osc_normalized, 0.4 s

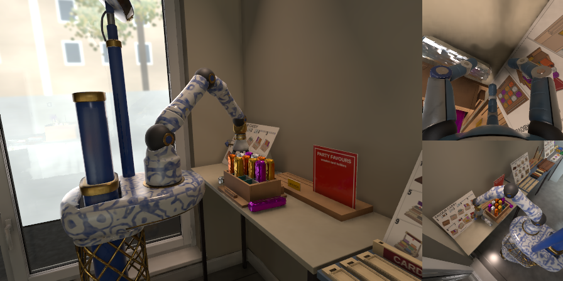R 520 220 65, 0 0 -100, 100 -3 0, 62, tips 0 -39 147, 34 20 146, -34 19 146. Base. Camera -108 -944 449, 36 92 -18, 93 -38 -5

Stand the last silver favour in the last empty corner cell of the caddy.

[0.013, -0.004, -0.121, 0.000, 0.000, 0.000, 0.13, 0.000, 0.000, 0.000, 0.000, 0.000, 0.000, 0.000, 0.000, 0.000, 0.000, 0.000, 0.000]
